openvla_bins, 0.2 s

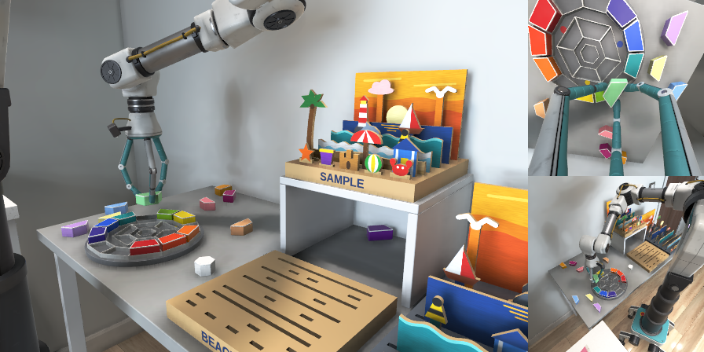R -280 48 931, 1 97 25, -48 -21 85, 31, tips 0 -25 200, 17 12 199, -17 12 200. Base. Camera 346, -2 -97 -24

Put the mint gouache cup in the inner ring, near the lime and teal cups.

128 138 117 128 147 133 24 128 128 128 129 127 128 128 128 128 128 128 128
